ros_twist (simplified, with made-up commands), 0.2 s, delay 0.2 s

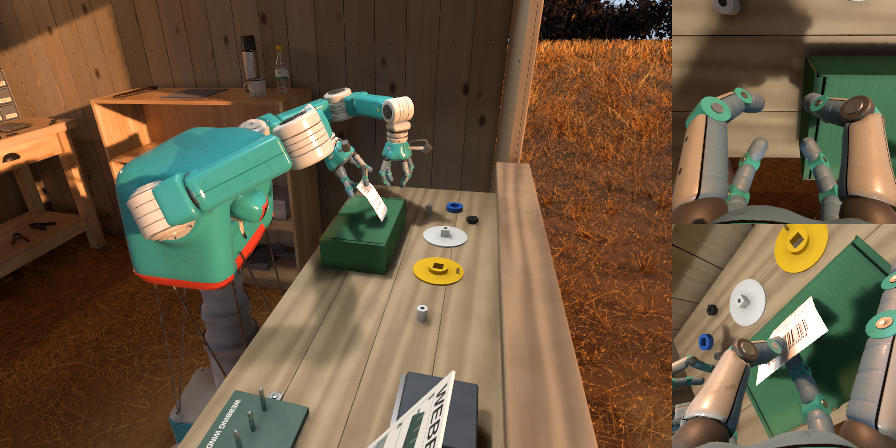R 416 83 990, 66 -10 -75, -74 11 -66, 0, tips 0 -6 123, 94 0 111, 0 6 124, -94 0 110. L 496 266 929, 0 1 -100, 60 -80 -1, 47, tips 0 30 123, 31 0 123, 0 -30 123, -31 0 123. Base. Camera 540 -960 1401, -17 88 -45, 98 17 -5

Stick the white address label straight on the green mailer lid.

right_twist: {linear: {x: -0.027, y: -0.003, z: -0.077}, angular: {x: -0.01, y: 0.02, z: 0.00}}
right_gripper: {position: 0.000}
right_thumb: {thumb_x: 0.000, thumb_y: 0.000, thumb_z: 0.000}
right_index: {index_x: 0.000, index_y: 0.000, index_z: 0.000}
right_middle: {middle_x: 0.000, middle_y: 0.000, middle_z: 0.000}
right_ring: {ring_x: 0.000, ring_y: 0.000, ring_z: 0.000}
left_twist: {linear: {x: 0.000, y: 0.000, z: 0.000}, angular: {x: 0.00, y: 0.00, z: 0.00}}
left_gripper: {position: 0.048}
left_thumb: {thumb_x: 0.000, thumb_y: 0.000, thumb_z: 0.000}
left_index: {index_x: 0.000, index_y: 0.000, index_z: 0.000}
left_middle: {middle_x: 0.000, middle_y: 0.000, middle_z: 0.000}
left_ring: {ring_x: 0.000, ring_y: 0.000, ring_z: 0.000}
cmd_vel: {linear: {x: 0.000, y: 0.000}, angular: {z: 0.00}}
